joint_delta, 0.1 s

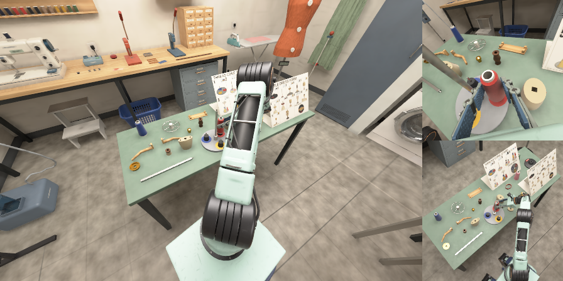R joints 51 55 -14 85 -110 -69 -134, 490 -389 110, 65 39 -65, 50 -87 -1, 45. Torso joints 350. Base. Camera -17 87 705, 53 -41 -74, -61 -79 0

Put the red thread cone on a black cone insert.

R507518509496504511487491 B500500500
